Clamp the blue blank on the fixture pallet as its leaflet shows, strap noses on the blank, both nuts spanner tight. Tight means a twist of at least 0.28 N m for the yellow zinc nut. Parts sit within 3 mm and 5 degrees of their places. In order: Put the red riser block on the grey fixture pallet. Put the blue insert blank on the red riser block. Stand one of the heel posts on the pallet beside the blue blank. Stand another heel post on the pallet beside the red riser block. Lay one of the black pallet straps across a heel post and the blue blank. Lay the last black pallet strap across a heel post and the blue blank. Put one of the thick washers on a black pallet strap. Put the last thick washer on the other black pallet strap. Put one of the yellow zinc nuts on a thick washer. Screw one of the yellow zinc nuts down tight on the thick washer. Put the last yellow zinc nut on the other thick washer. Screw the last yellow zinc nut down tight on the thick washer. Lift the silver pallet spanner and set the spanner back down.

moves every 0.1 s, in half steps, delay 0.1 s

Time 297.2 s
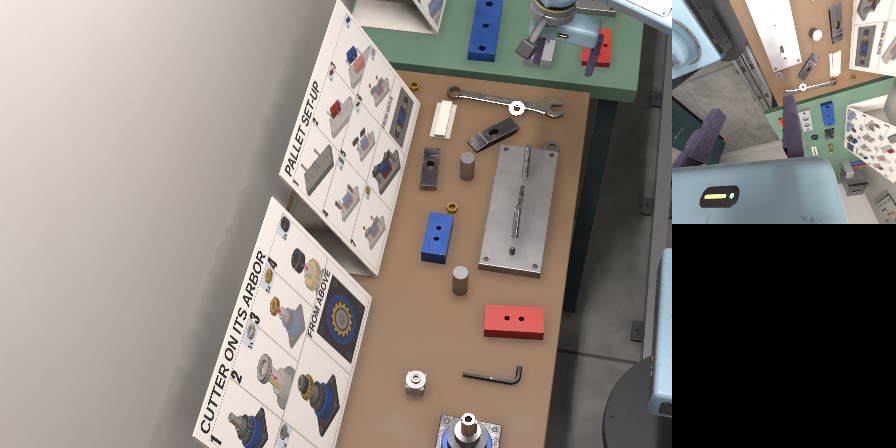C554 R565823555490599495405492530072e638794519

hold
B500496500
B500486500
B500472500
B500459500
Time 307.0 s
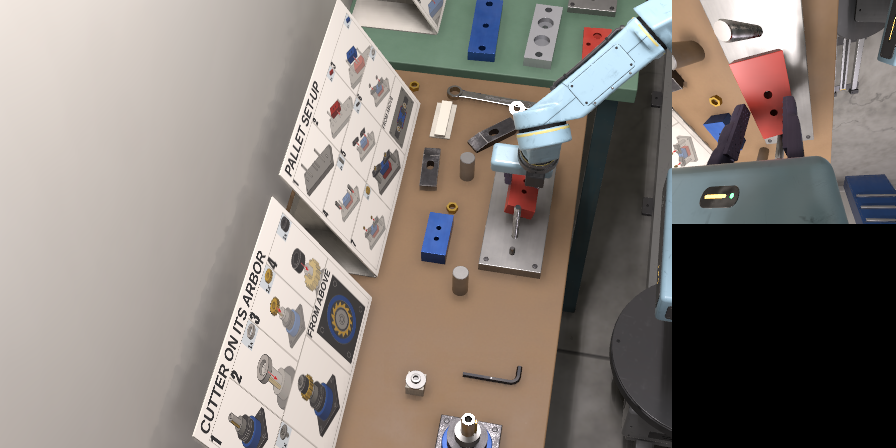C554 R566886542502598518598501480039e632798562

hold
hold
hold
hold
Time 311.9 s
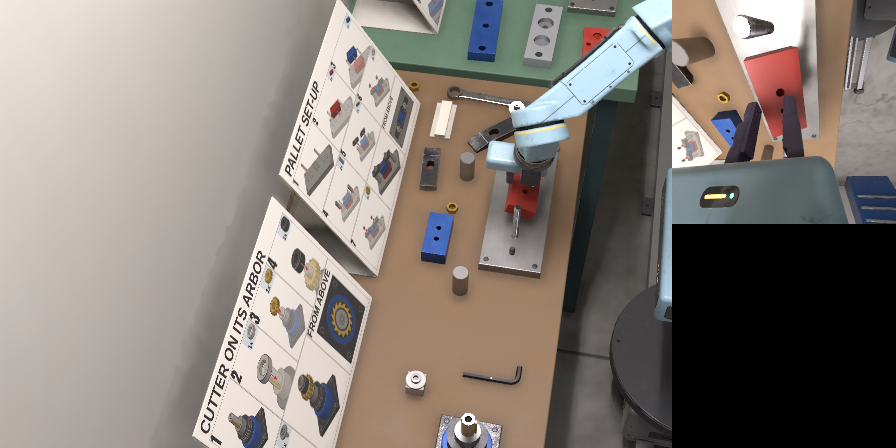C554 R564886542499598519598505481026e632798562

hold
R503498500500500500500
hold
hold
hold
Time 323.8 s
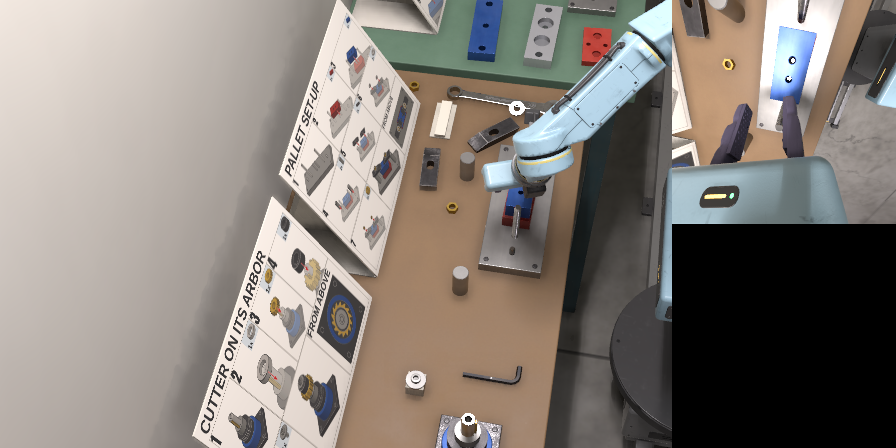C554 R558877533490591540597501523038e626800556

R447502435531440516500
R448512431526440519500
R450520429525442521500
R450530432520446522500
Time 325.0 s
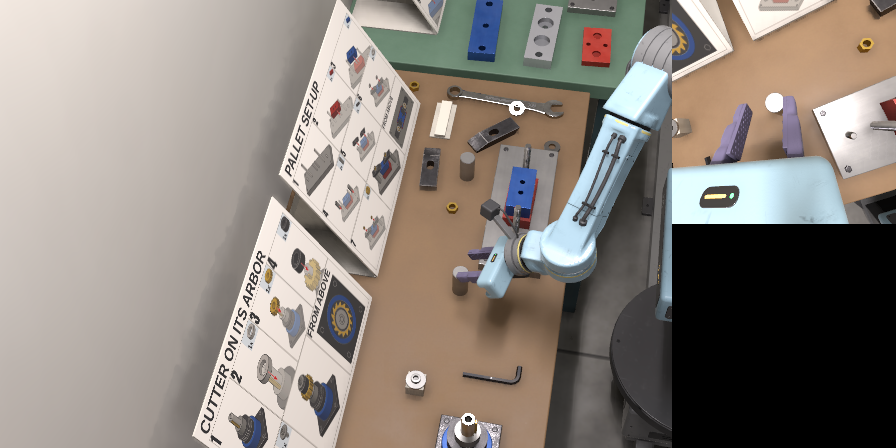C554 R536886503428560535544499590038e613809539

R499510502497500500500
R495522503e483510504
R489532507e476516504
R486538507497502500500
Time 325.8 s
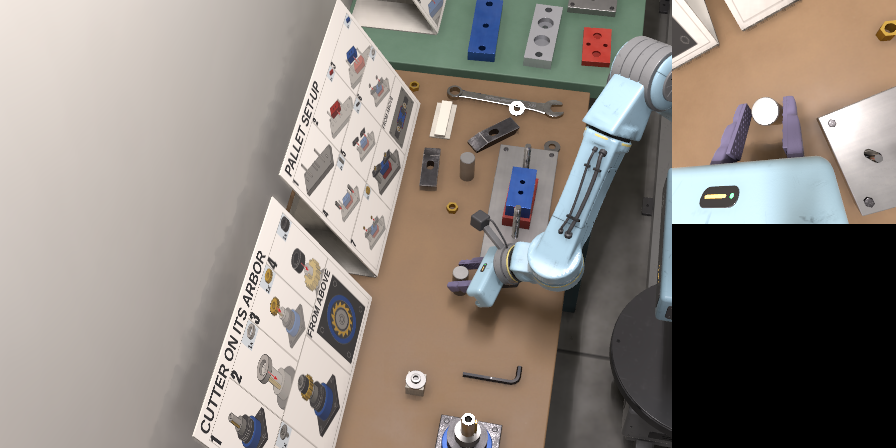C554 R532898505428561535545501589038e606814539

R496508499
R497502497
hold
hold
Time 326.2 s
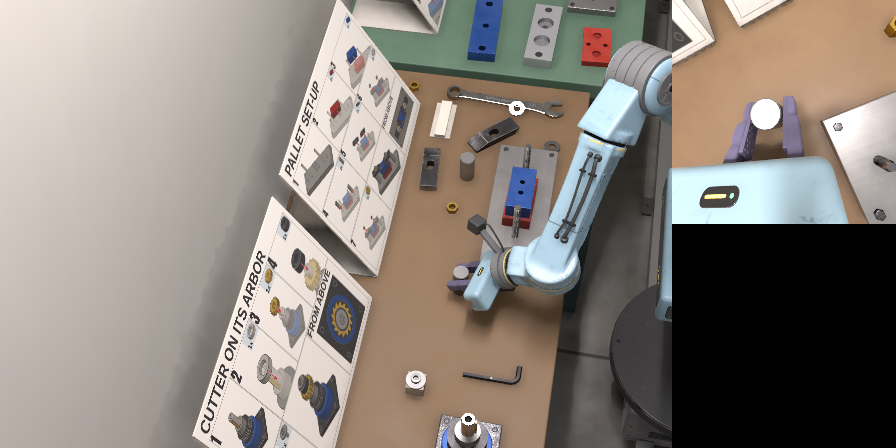C554 R531900505428561535545501589027e604816539

hold
hold
hold
R503486500
R510472506
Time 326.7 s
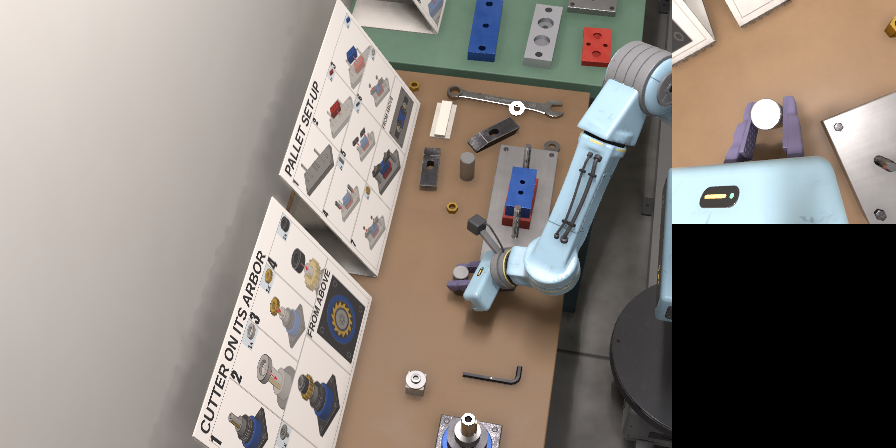C554 R531900505429561535545501589027e604816538

R532462521
R553460534
R566462542
R569470545503500500500
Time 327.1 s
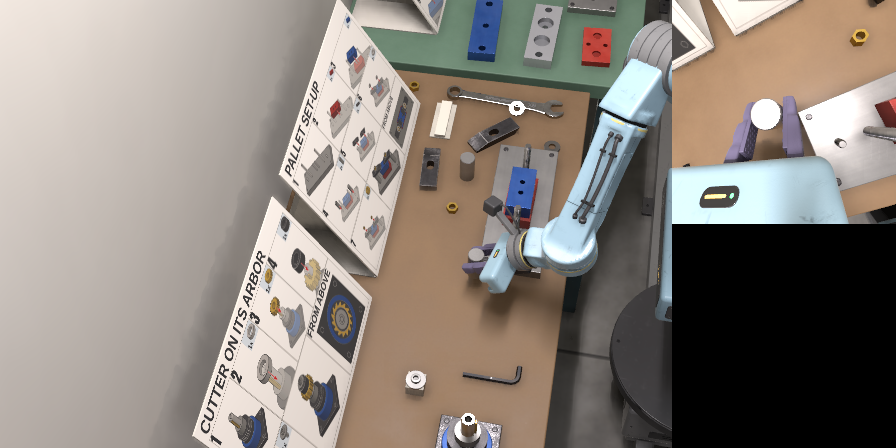C554 R539892510428560534544502590027e612809542

R563482543
R555490533
R539498525
R524504515
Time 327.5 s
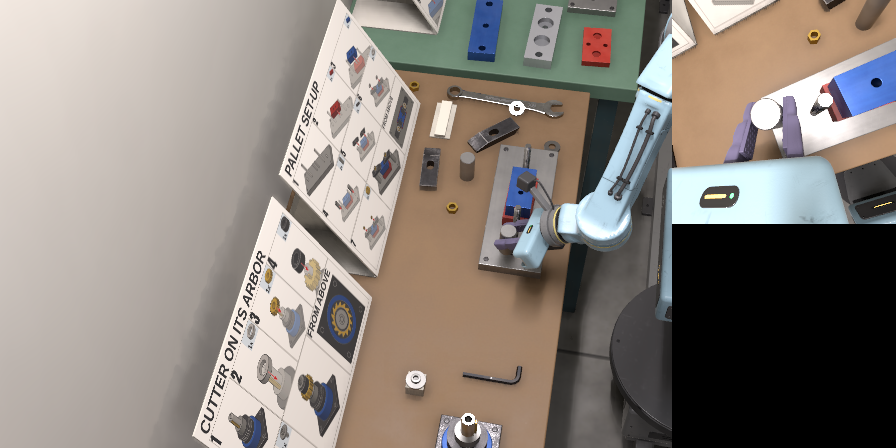C554 R553888519428560535544500590027e625801547

R510504506
R504500501
R500500500
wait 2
R500504500
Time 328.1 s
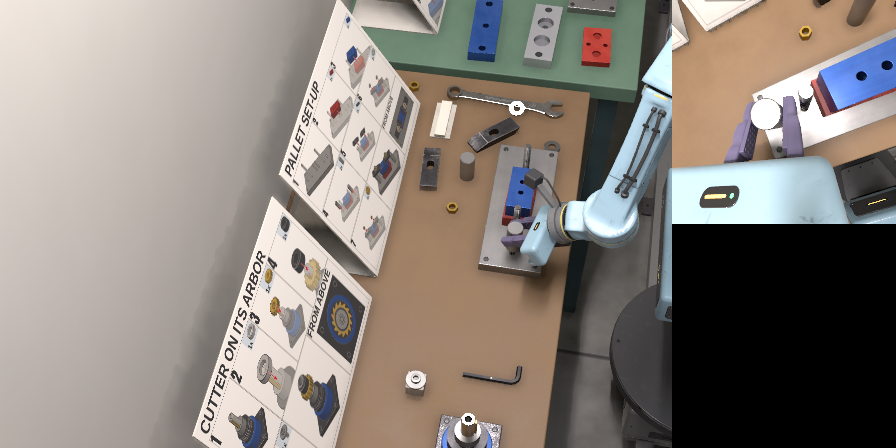C554 R555889520428560535544500590027e627800548

R499508502499500502500
R499508502
R500508500
R501508498e487506503
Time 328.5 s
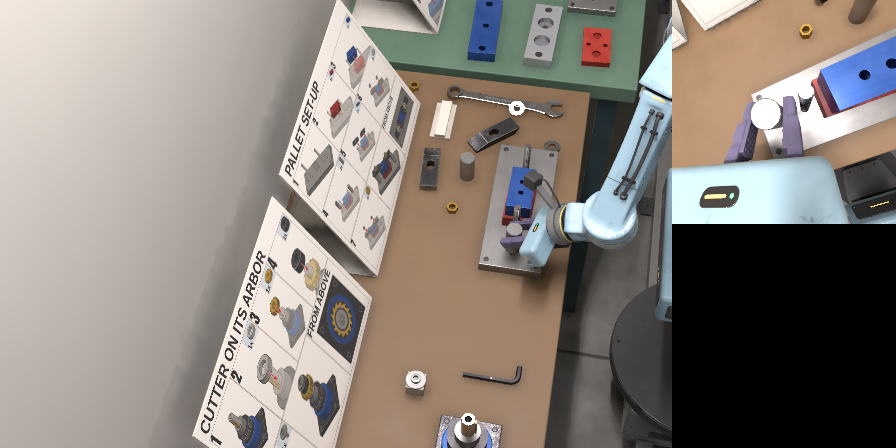C554 R554890520428560535544501590027e626801547

R500508500
R500508500
R500508500
R500508500
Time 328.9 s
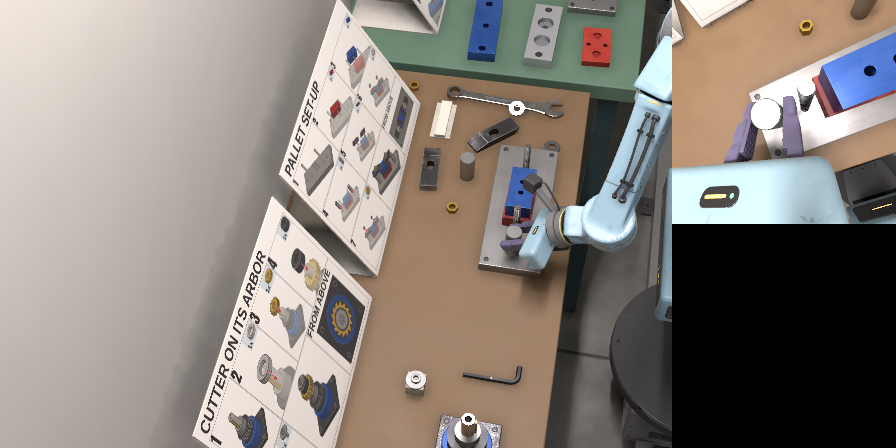C554 R554892520428560535544501590027e624802548

R500508500
R500508500
R500508500
hold
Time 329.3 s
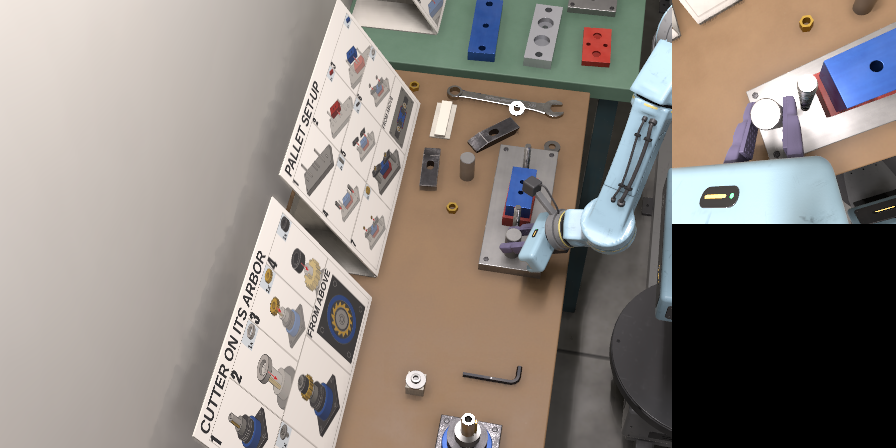C554 R554894520428560535544501590027e622803547

hold
R500502500500500500515
R500502500500500500506
R502500501
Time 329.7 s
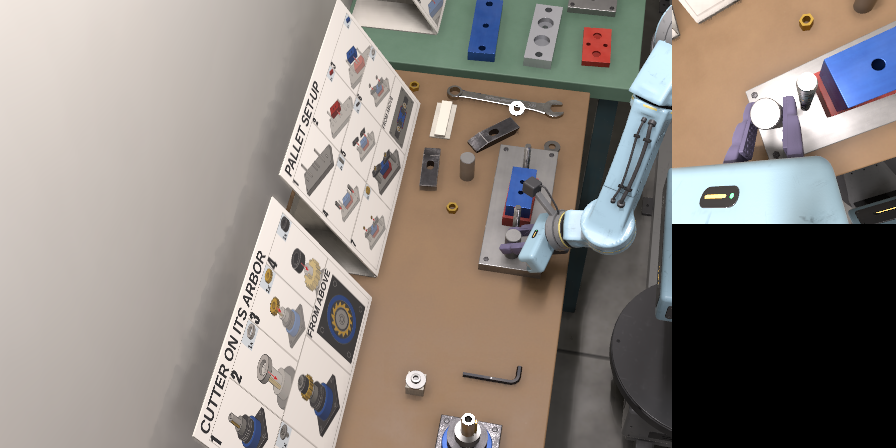C554 R554895520428560535544501590031e622803547

R502496501
R500484503
R497470503500504500500
R485460511500518500500
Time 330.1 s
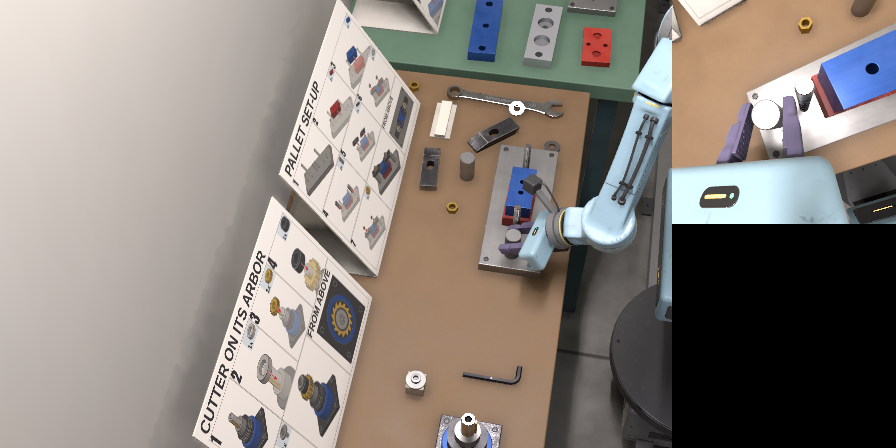C554 R554893521428560535545501590033e623802547

R470458520500534500505
R464462522500546500500
R468466520500556500500
R475470521500560500500
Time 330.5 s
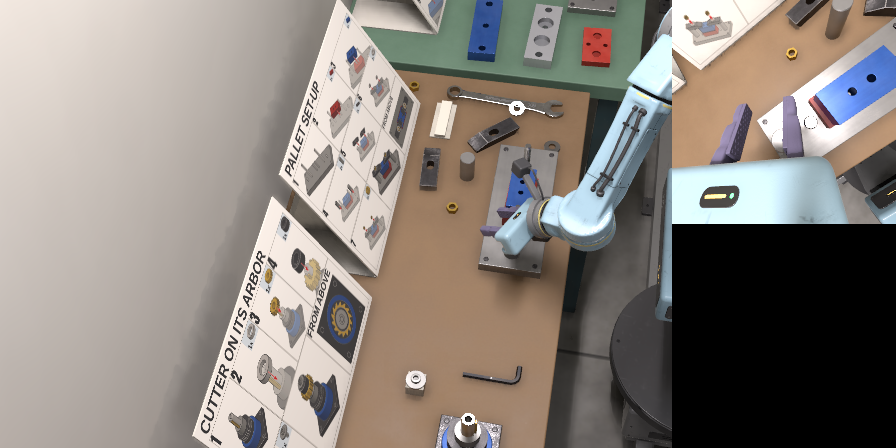C554 R548884525441560554568501574038e623803547

R484476523500562500500
R489482525500562500500
R494488523496558499500
R497492519483552496500
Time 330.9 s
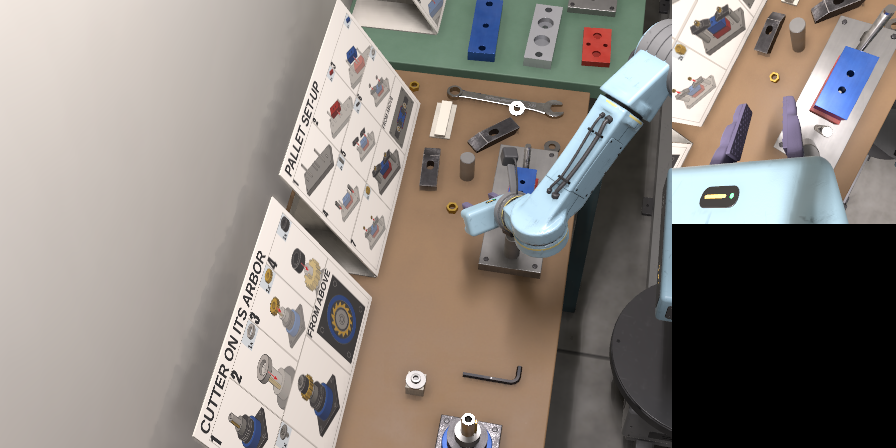C554 R545879530472561574594501535038e614808541

R500496516468548494500e474512528
R498500514459546497500
R498502512455546501500
R499502510454548506500
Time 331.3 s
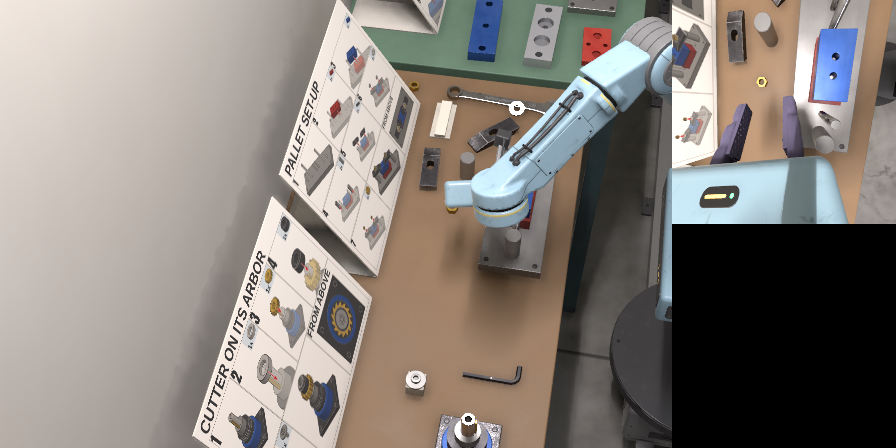C554 R545878533500579561600502498038e608811545

R498500512454550508500
R497500516461560512500
R498498522474572512500
R498498527488582508500
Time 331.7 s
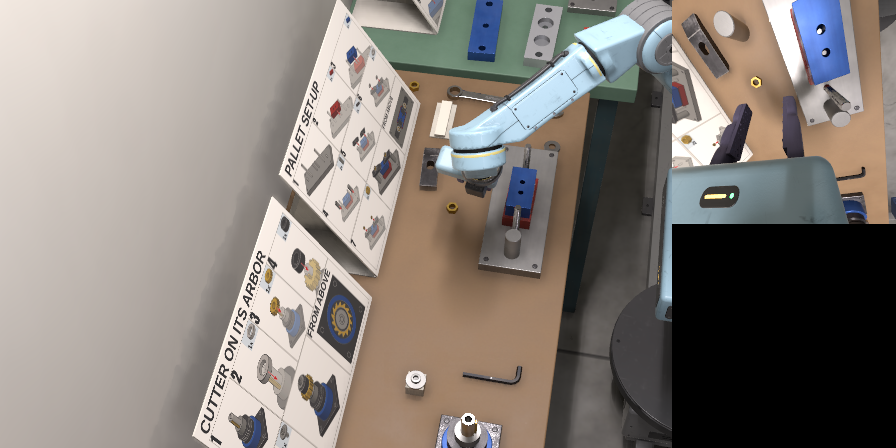C554 R544878536513594530589502455038e608810556

R500500531497588503500
R501502533500590500500
R501502533500592500500
R501504533500592500500
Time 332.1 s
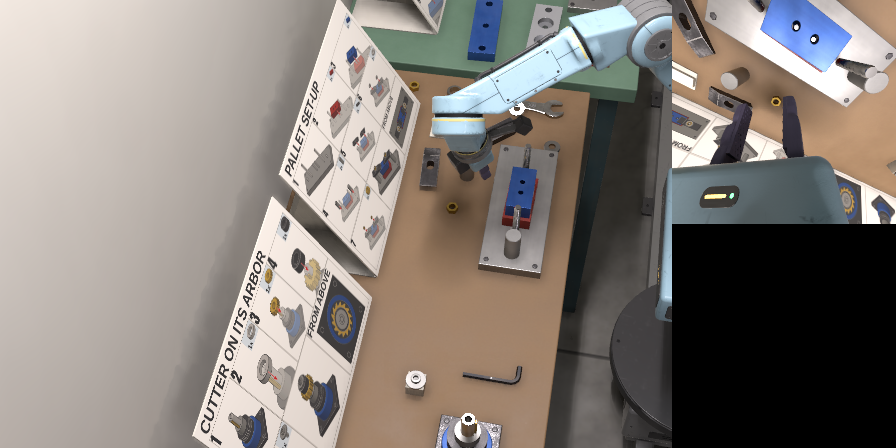C554 R544878543526596513542501409038e607811560

R499506533500592500500
R499506533499590502500e508496528
R499506533499592502500
R499508533500592500500
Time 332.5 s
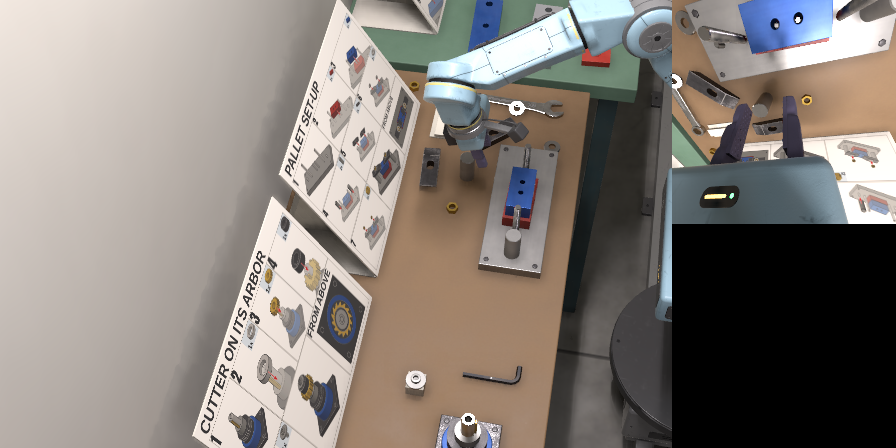C554 R544880550528596493473501404038e608811565

R497508531498590499500
R500508528491582492500
R501506524482574487500
R499504517470562483500
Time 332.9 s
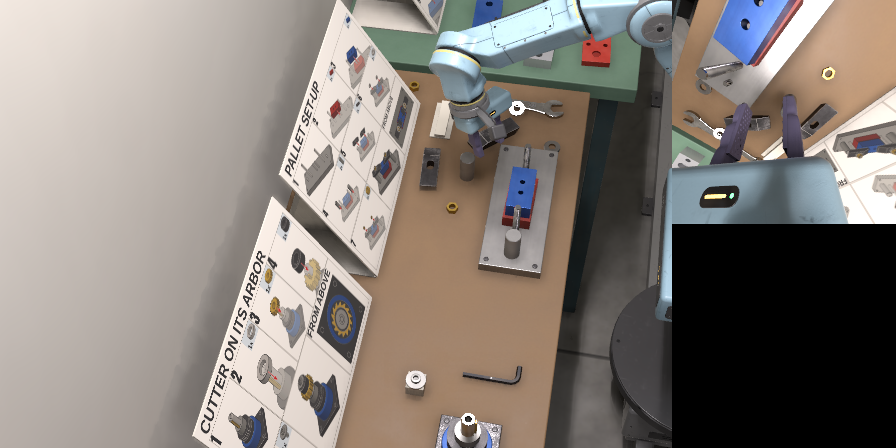C554 R544881557521594472419500441038e611809569

R498502512461552481500
R497502510458546485500
R495502509456542490500
R494502510458542494500
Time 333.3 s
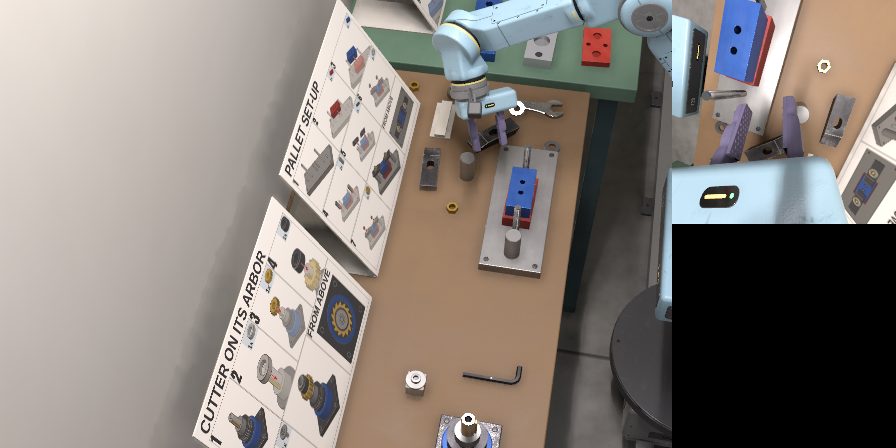C554 R543882559514578439403500477038e611811577

R493502512463546498500
R492504516479552500500
R489508522493558502500
R488510524499560502500
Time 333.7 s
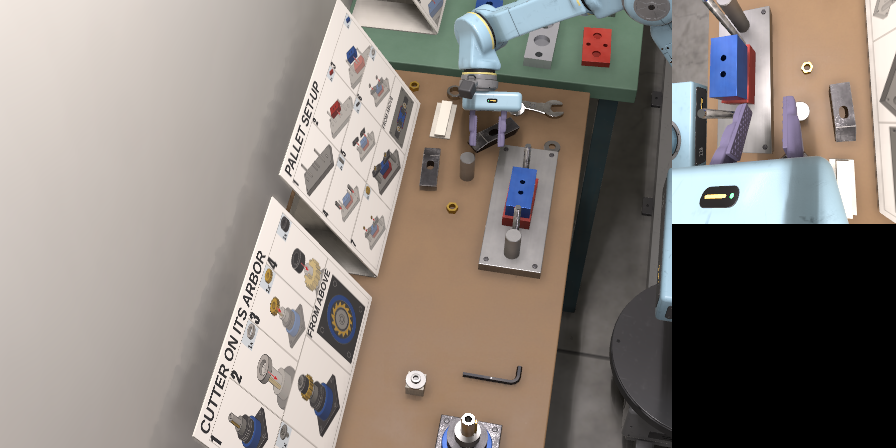C554 R541883563489563423401500515038e614810582

R488512524502558501500
R486512520503554500500
R487510515500548500500
R490510512500534500500
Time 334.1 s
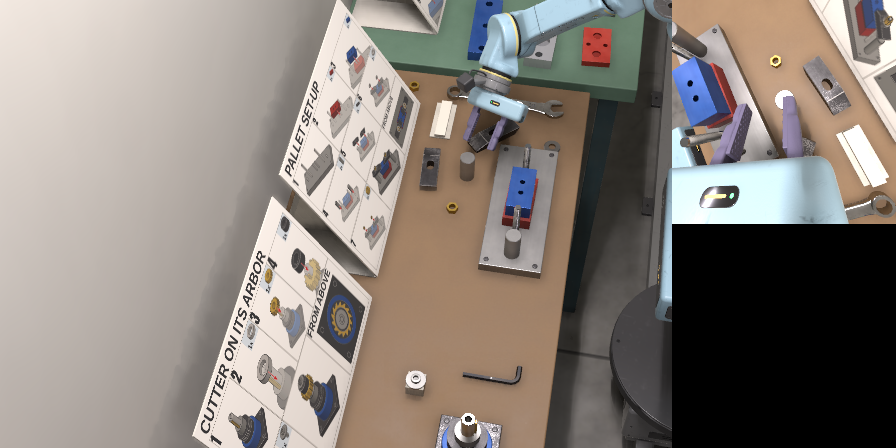C554 R538885567458563435416500554038e621805578

R492508506502522501500
R496504502502512501500
hold
hold
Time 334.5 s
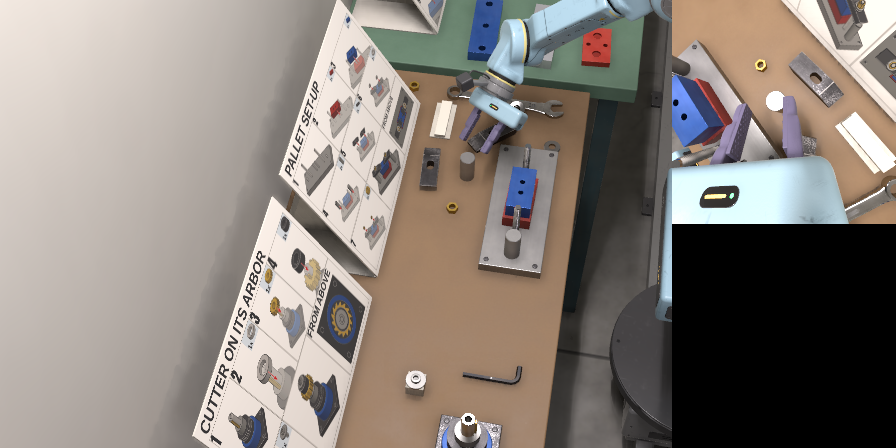C554 R537887569448563442425500566038e623803576

hold
R497508497
R493520496
R489532491
R489538488498498499500
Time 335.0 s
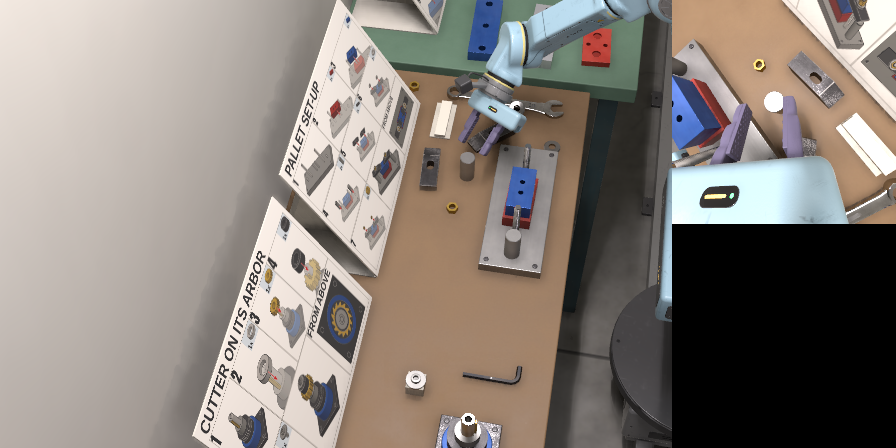C554 R536889568448563442425500566038e621804576

R489540488
R489538491
R493530489
R496520492500500500462
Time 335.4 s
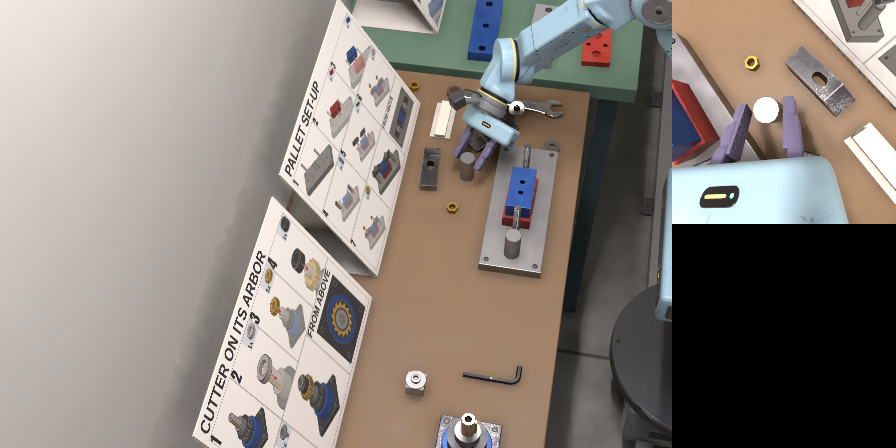C554 R533897566449563441424501565038e615808578

R501510496
R503502497
hold
hold
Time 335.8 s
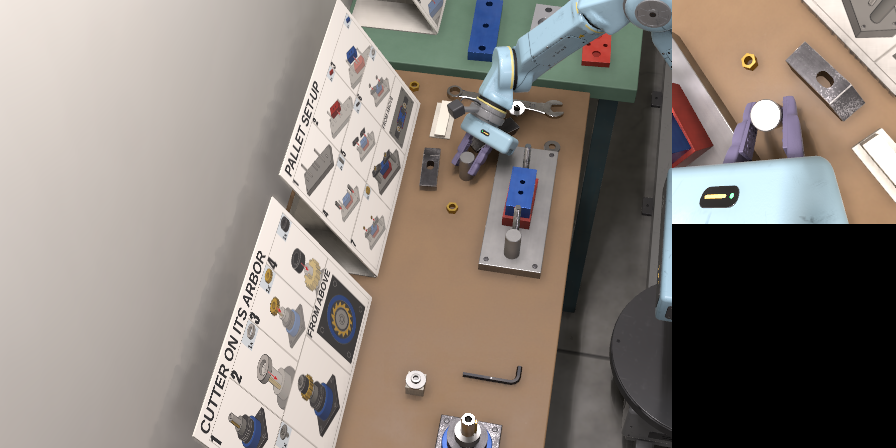C554 R533900564449563441424501565027e614809578

hold
R500490506
R506478515
R525464529
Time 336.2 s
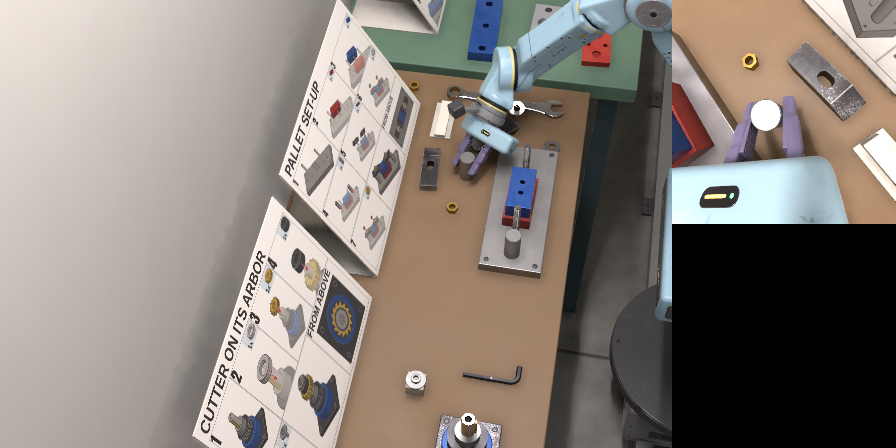C554 R533899565449563441424501565027e614809578

R550456537
R576456530500502500500
R592462515
R592474499
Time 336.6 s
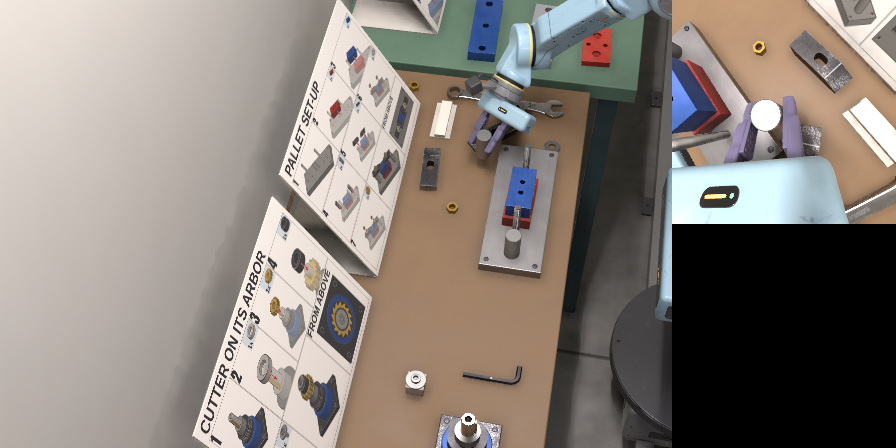C554 R544891571449563441425500566027e625803577

R579490490
R554502482
R531508479
R512508486
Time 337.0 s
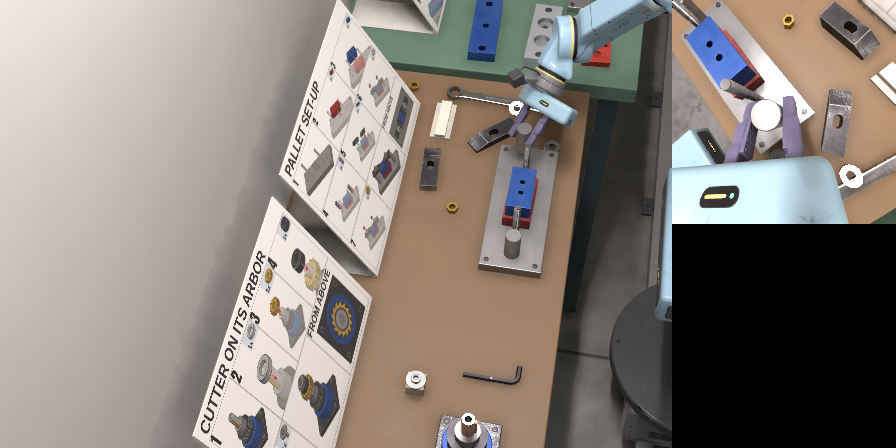C554 R560888570448563442425500566027e638797574

hold
hold
hold
R500500500
R500504500500502500500
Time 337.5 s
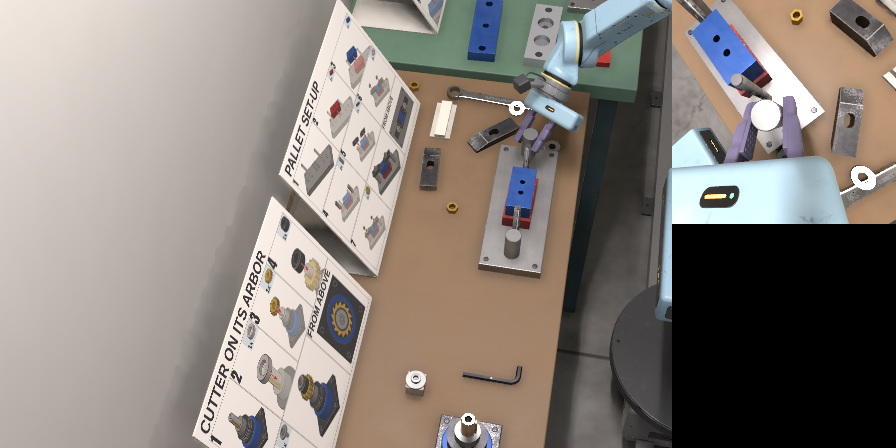C554 R562889568449563442425500566027e638797573

R499508502499502502500
R499508502
R500508500
R503508500
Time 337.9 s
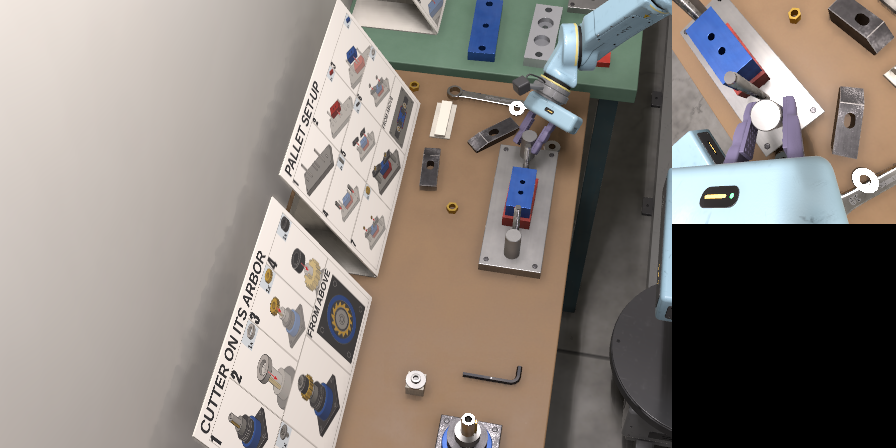C554 R562891569448562442426500567027e637797574

R502508501
R500508500
R500508500
R500508500
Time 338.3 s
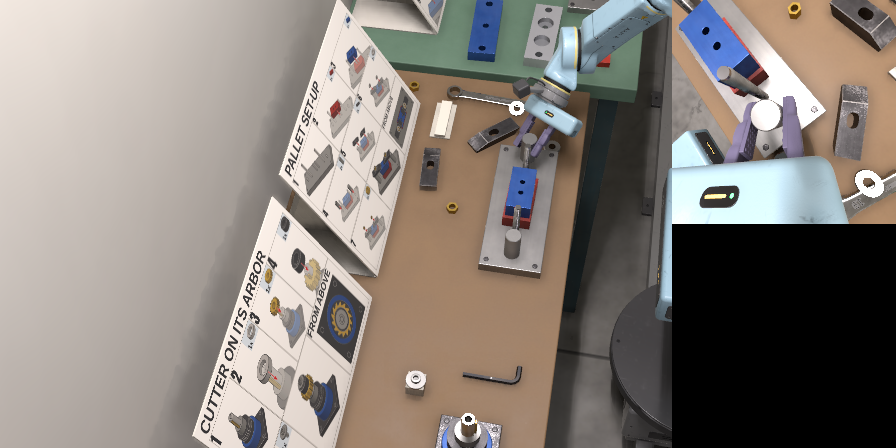C554 R562893568448562442426500567027e636798574

R500510500
R500510500
R500508500
hold
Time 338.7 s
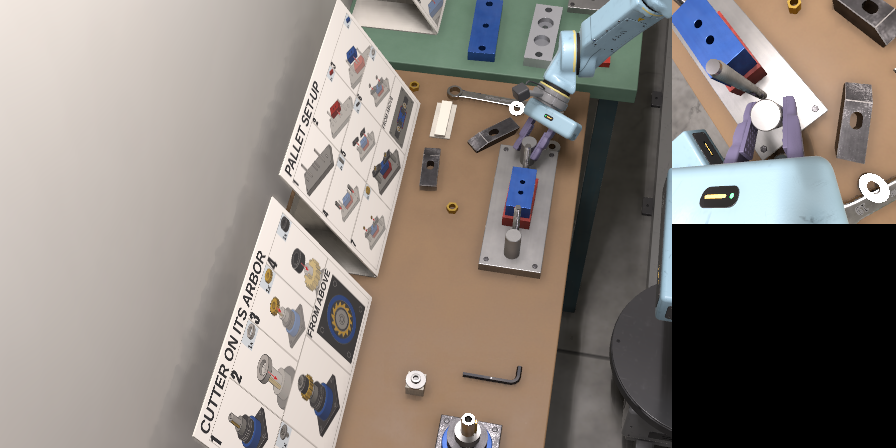C554 R562895569448562442426500567027e634799575

hold
R500502500500500500515
R500500500500500500506
R499498502
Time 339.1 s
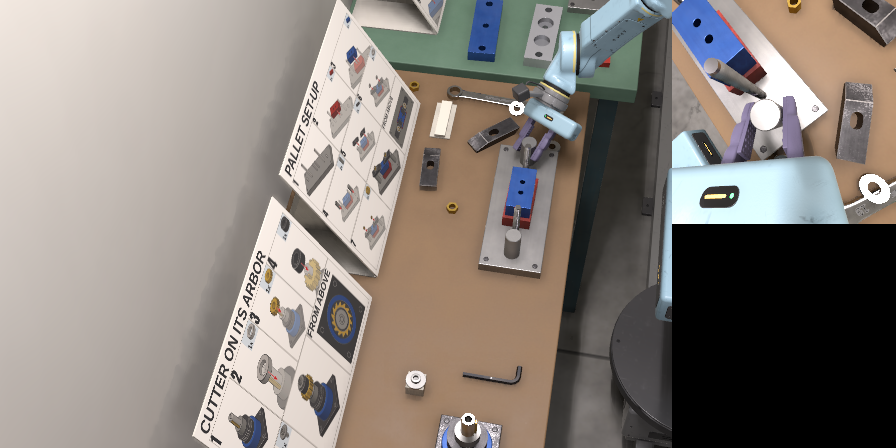C554 R562895569448562442426500567034e634799576

R497494503
R497482503
R500468500
R500450500501496498500
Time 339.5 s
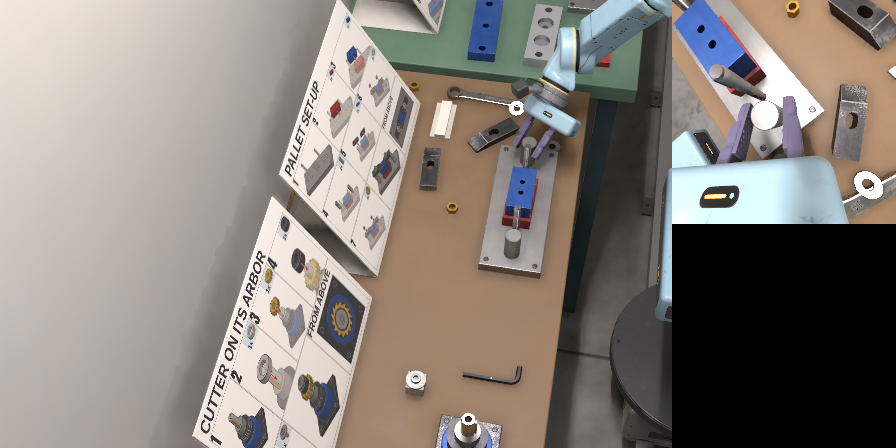C554 R561892569448562442426500567033e635798575

R495440503503492497509
R471448512503486497500
R442468522505480497500
R419492518508472494500
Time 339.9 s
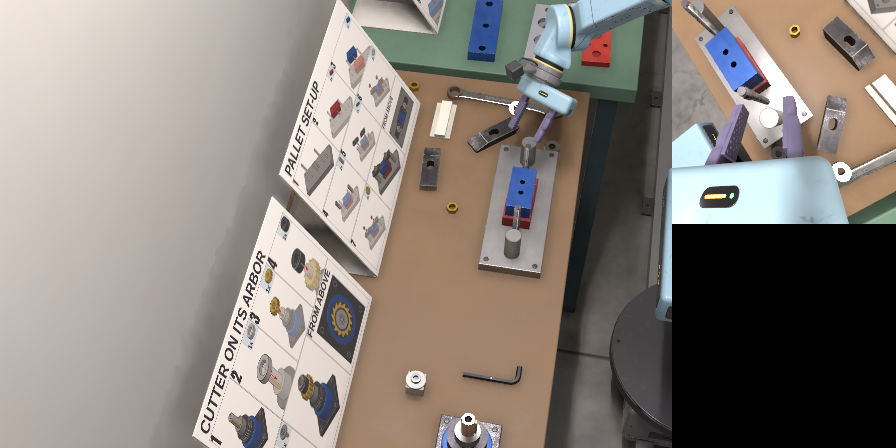C554 R557881571454565439420500561042e639796573

R411510509511466493500
R411526504512468495500
R412534502511468496500e406556531
R413540498511468496500e406564528
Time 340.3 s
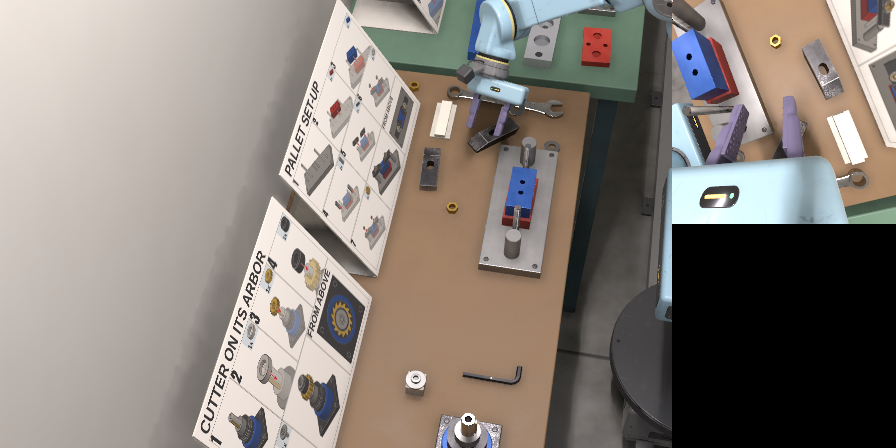C554 R538884573473572436408500539042e621805579

R414546496511470496500
R428542492510474498500
R442536491508480499500
R459526489507486501500
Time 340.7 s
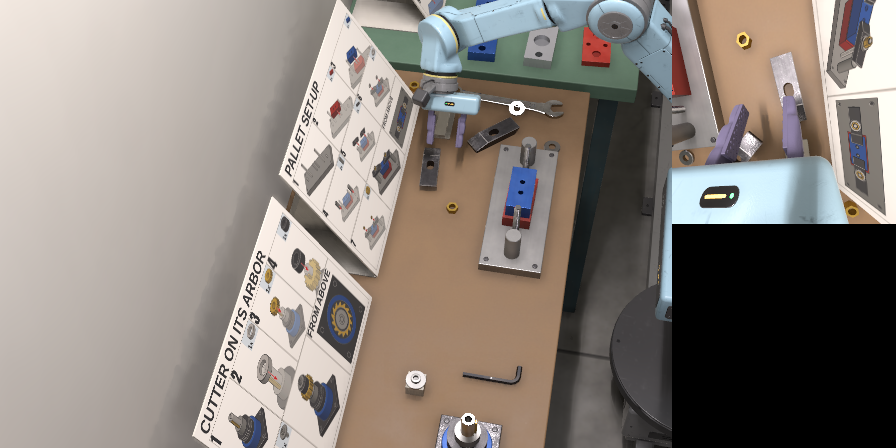C554 R521893572489577437402501518042e601820583

R475518489504490501500
R488510495
hold
hold
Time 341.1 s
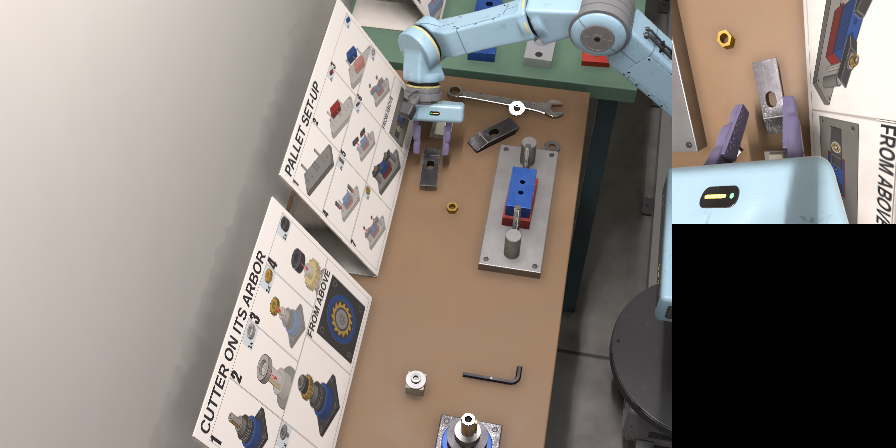C554 R516897570492579439401500512042e594826583

R500500500
R500502500
R500510497
R500520494
R499530492
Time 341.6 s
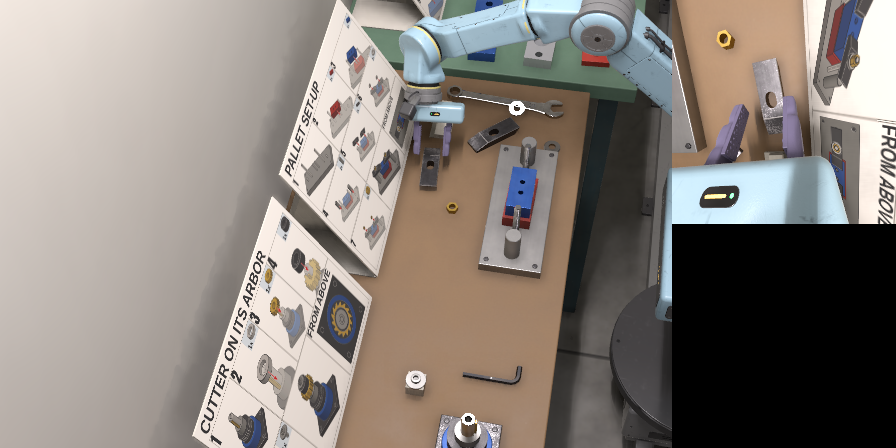C554 R516897570492579439401500513042e594827583

R499534492497502500500
R501530493
R502520494500500500460
R504510495500500500460
